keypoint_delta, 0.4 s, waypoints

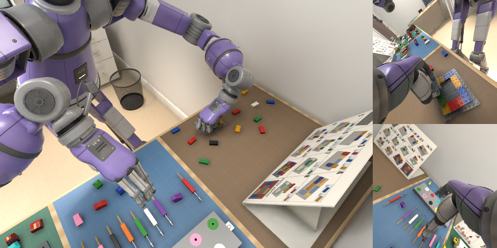R -140 430 231, 0 100 0, 85 0 -52, 96, tips 15 -12 123, 21 106 124, 4 106 125, -13 107 122. L 60 639 542, 0 100 0, 84 0 54, 0, tips 18 -39 103, 19 -57 104, 6 -44 68, -10 -41 60. Base. Camera 655, -3 75 67, 100 4 0

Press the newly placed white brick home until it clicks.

R500500500 L499500501501501501501501501t499503502i499498503m500499500r500500501 B500500500
